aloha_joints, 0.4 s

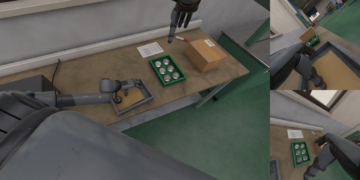R joints 93 36 -63 84 -117 87 -115, 583 64 1265, 0 0 -100, 100 0 0, 96, tips 17 -13 122, 29 106 123, 6 107 125, -18 107 121. L joints 1 60 -50 103 7 -5 36, 474 203 862, 24 -18 -95, -74 60 -30, 96, tips 17 13 122, 29 -106 123, 6 -107 125, -18 -106 121. Torso joints 806. Camera 112 28 1545, 47 21 -86, 41 -91 0
[0.018, 1.040, -0.874, 1.790, 0.127, -0.083, 0.625, 1.00, 0.017, 0.013, 0.122, 0.029, -0.106, 0.123, 0.006, -0.107, 0.125, -0.018, -0.106, 0.121, 1.617, 0.633, -1.094, 1.466, -2.043, 1.522, -2.008, 1.00, 0.017, -0.013, 0.122, 0.029, 0.106, 0.123, 0.006, 0.107, 0.125, -0.018, 0.107, 0.121, 0.806]

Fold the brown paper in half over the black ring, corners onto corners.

[0.026, 1.026, -0.883, 1.755, 0.132, -0.063, 0.617, 1.00, 0.017, 0.013, 0.122, 0.029, -0.106, 0.124, 0.006, -0.106, 0.124, -0.018, -0.107, 0.121, 1.617, 0.631, -1.095, 1.462, -2.044, 1.521, -2.010, 1.00, 0.017, -0.013, 0.122, 0.029, 0.106, 0.124, 0.006, 0.107, 0.125, -0.018, 0.107, 0.121, 0.806]
